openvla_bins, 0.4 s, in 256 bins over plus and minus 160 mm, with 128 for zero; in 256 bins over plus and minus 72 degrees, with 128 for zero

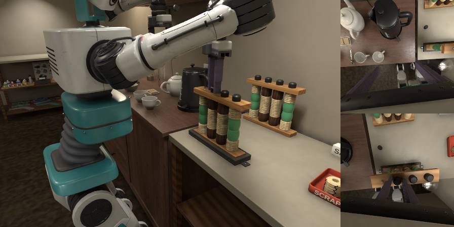R 159 -91 814, 2 93 37, 25 35 -90, 37. L -45 -272 1038, 2 93 37, 56 29 -78, 128. Base. Camera 443, -2 -93 -37

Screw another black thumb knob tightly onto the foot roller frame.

128 128 128 126 45 95 73 128 128 128 128 128 128 255 128 128 128
